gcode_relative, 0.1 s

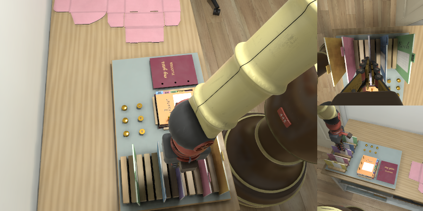R 566 47 890, 0 1 -100, 98 -18 0, 3. Base. Camera 670 167 1555, -14 -40 -91, -95 30 1

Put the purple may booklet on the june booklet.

G91 G1 X0.9 Y0.1 Z10.5 A0.0 B0.0 C0.0 S0.0
